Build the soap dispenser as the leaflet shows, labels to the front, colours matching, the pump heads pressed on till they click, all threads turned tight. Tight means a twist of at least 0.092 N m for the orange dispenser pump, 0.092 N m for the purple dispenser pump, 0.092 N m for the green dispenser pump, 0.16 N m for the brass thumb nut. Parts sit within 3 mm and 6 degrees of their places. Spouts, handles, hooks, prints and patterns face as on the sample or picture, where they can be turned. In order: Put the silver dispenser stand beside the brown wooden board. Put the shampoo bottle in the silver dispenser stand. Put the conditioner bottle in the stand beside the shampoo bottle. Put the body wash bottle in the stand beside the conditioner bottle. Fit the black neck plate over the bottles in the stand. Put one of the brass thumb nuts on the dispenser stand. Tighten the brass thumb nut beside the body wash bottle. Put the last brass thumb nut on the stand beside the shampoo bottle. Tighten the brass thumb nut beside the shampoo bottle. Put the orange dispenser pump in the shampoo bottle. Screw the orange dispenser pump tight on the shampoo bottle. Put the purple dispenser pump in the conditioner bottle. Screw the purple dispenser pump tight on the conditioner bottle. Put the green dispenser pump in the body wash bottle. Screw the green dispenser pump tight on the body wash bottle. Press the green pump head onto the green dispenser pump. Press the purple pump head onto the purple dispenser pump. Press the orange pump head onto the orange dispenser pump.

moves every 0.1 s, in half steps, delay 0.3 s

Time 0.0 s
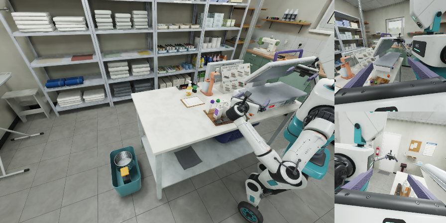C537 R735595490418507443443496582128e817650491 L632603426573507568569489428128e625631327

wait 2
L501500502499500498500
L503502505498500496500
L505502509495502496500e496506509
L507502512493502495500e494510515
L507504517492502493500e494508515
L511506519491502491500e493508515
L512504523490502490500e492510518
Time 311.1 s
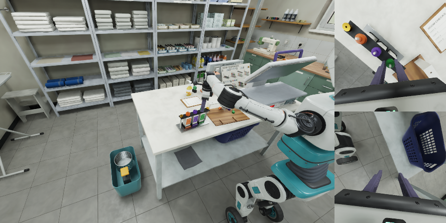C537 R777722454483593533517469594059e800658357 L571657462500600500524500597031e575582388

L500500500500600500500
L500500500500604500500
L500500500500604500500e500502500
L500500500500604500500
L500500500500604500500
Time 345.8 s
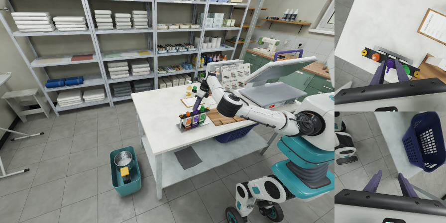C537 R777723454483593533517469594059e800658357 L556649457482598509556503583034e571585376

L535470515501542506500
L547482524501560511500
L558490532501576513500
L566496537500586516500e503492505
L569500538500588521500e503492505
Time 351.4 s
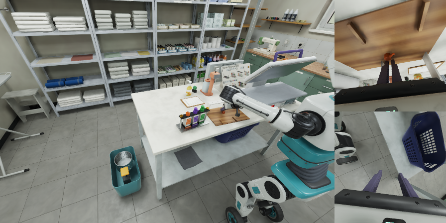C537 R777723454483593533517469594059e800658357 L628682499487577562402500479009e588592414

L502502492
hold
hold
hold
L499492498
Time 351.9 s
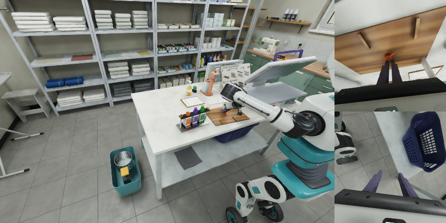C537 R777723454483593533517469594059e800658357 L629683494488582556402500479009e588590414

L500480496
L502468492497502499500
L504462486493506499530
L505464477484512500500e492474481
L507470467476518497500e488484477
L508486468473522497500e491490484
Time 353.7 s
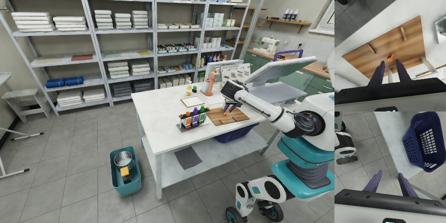C537 R777723454483593533517469594059e800658357 L631675485500594535400500500039e585584409

hold
L502508504
L503516505500498500500
L502526508
L501530511500498500500
L500530512
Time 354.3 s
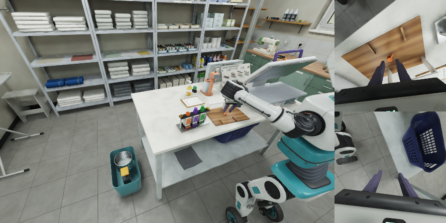C537 R777723454483593533517469594059e800658357 L631677486500594535400500500039e586585410

L499528510
L499522507
L501516506
hold
L500502500
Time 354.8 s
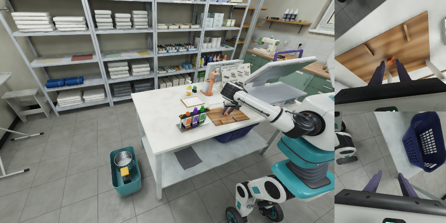C537 R777723454483593533517469594059e800658357 L631684488499594534400500499039e587589413

L500500500500500500461
hold
hold
hold
hold
hold
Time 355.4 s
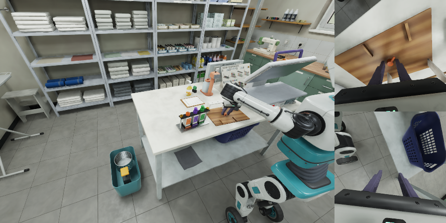C537 R777723454483593533517469594059e800658357 L631685489499594535400500499039e588590414

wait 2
L499488498
L496472497500498500500
L482454492500492500500
L465440485497486499500
L445430475497480499500e476464452
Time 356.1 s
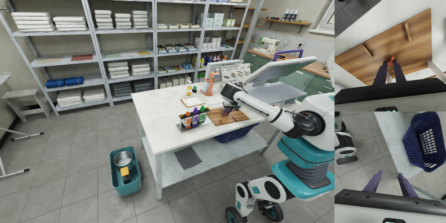C537 R777723454483593533517470594059e800658357 L631684489499594535400500499023e587588413

L428426469497474499500e473466442
L418424463496470500500e469476435
L415424462496468500500e474478437
L415424462496468500500e479482441
L415426462496468500500e483486443
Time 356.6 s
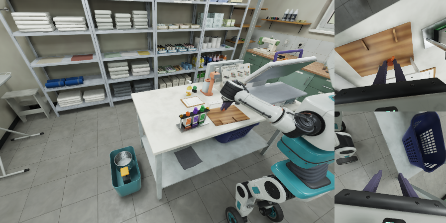C537 R777722454483593533517469594059e800658357 L614663482493594532403500477023e580580399

L414428460498468501500e486488446
L412432459498466501500
L406446458498466501500
L401464456499468503500
L395482455500468504500
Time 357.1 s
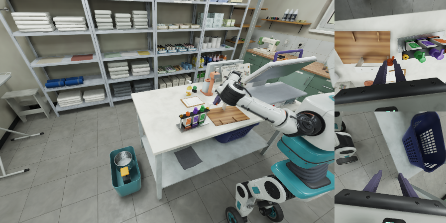C537 R777723454483593533517469594059e800658357 L590643470484595527414501449023e575577382

L390494453502468504500e488520454
L389500451502468504500e488530457
L391502450502468504500e489536463
L403508455502472504500
L419512465502476504500
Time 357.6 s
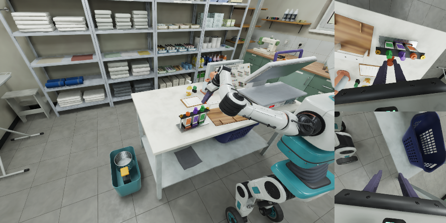C537 R777723454483593533517469594059e800658357 L564637459476595522432500427023e571583369

L446514477499482503500
L471516489501490502500
L488510495501496502500
hold
hold
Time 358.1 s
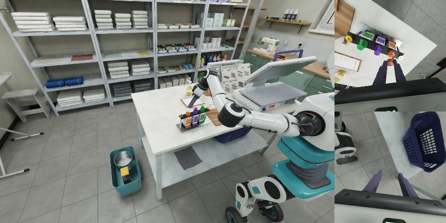C537 R777723454483593533517469594059e800658357 L543640449470594517450500414023e570589363

L501500502
hold
hold
L500502500500502500500
L500506500500506500500
L501512502501508502500
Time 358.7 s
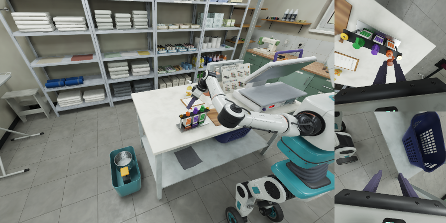C537 R777723454483593533517469594059e800658357 L542641449470594517451500413023e570589363

L501514502499510503500
L500516500498510501500
L500516500500508500500
L500512500
L500508500500502500500
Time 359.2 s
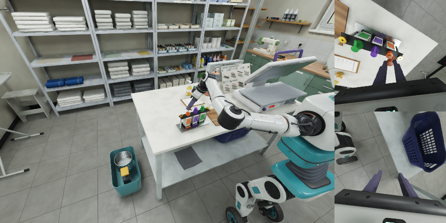C537 R777723454483593533517469594059e800658357 L542644449470593519444499417023e569591362

L500506500
hold
L500500500
hold
hold
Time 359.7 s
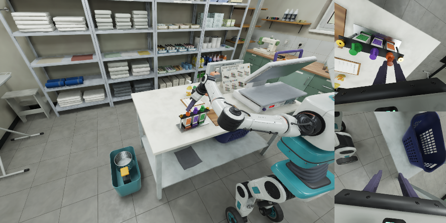C537 R777723454483593533517469594059e800658357 L542647449471593520442499418023e569592361

L500504500
L500508500
L500512500
L500514500
L500514500
L500516500
L502518499
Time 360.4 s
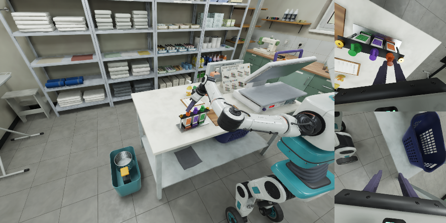C537 R777723454483593533517469594059e800658357 L542648449470593520442499418023e569592361

L501522497
L501526497
L500526500
L501528497
L499534498
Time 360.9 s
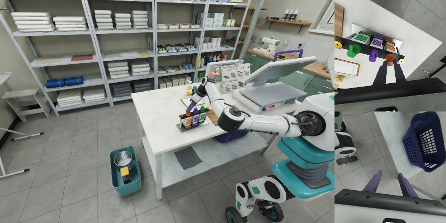C537 R777723454483593533517469594059e800658357 L542650449470593521442499418023e569593361

L499538498
L501544497
L501548497
L500552496
L500558496
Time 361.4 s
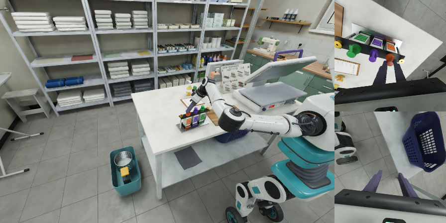C537 R778723454483593534517469594059e800658357 L542650449468592522442499418023e569593361

L496506505499500498500
hold
L496508505
hold
hold
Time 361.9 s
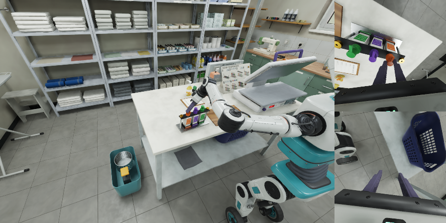C537 R777723454483593533517469594059e800658357 L541650450468592521442499418023e569593361

hold
L498502501
hold
hold
hold
L500500500
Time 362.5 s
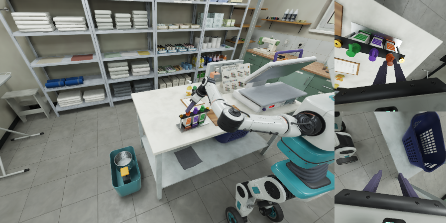C537 R777722454483593533517469594059e800658357 L541650450468592521442499418023e569593361

hold
hold
hold
R500502500 L500500500500500500511
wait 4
L504494498
L508484493
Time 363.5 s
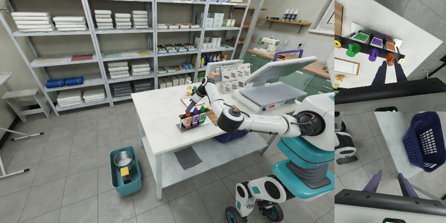C537 R777723454483593533517469594059e800658357 L541650450468592521442499418034e569593361

L517470486
L529458477499500498520
L544454467
L554460457498500496500
L551470456499500494500
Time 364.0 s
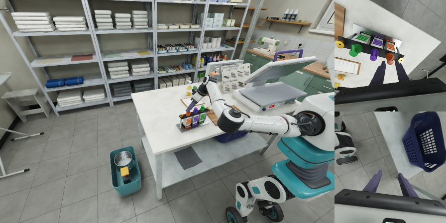C537 R777723454483593533517469594059e800658357 L545643447469592521442499418034e569594358

L540480464
L523492480
L508498493
hold
hold
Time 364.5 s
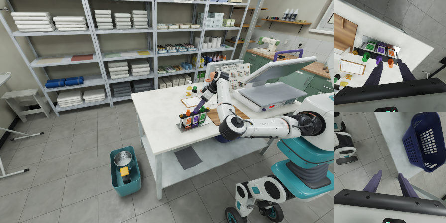C537 R777723454483593533517469594059e800658357 L556636437471593522442501419054e570597352

hold
hold
hold
hold
hold
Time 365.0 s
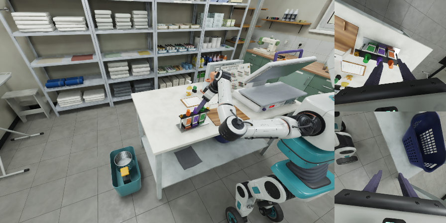C537 R777723454483593533517469594059e800658357 L557636437471593521442501418054e570597352

hold
hold
hold
hold
hold
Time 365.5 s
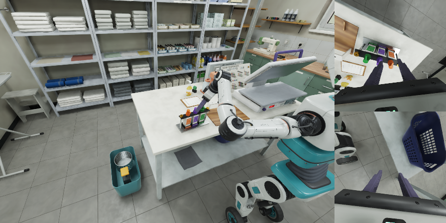C537 R777723454483593533517469594059e800658357 L557636437471594521442501418054e570597352

done
